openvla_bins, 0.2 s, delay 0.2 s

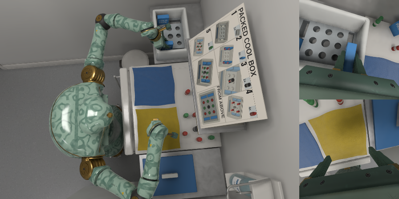R 33 179 1101, 0 21 98, 5 98 -21, 110. L 102 -326 1237, 54 14 83, 9 97 -23, 24. Base. Camera 1277, 0 -21 -98

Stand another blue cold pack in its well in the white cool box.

128 128 128 128 128 128 255 128 128 130 128 128 128 1 128 128 128
